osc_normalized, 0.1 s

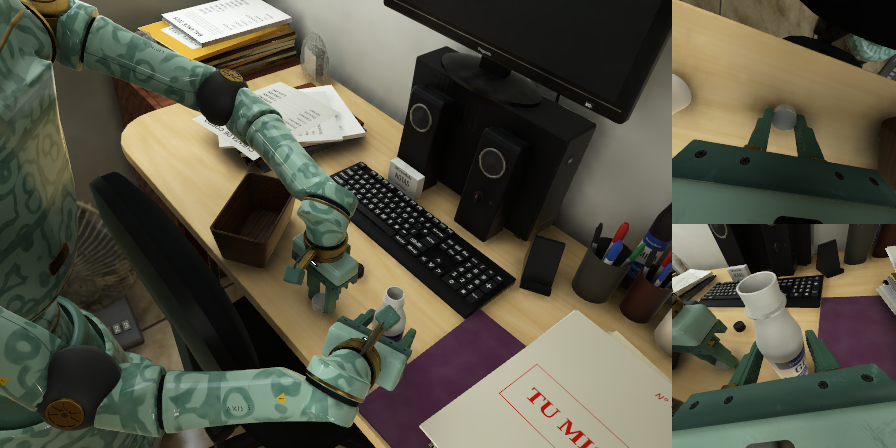R 693 -48 81, 36 82 -44, 91 -41 -1, 58. L 581 44 17, 1 -2 -100, -76 65 -2, 31. Camera 620 -566 769, -3 73 -68, 99 10 6

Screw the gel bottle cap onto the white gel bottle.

[0.002, 0.001, 0.001, 0.000, 0.000, 0.000, 0.66, 0.004, 0.000, 0.000, 0.000, 0.000, 0.000, 0.62]
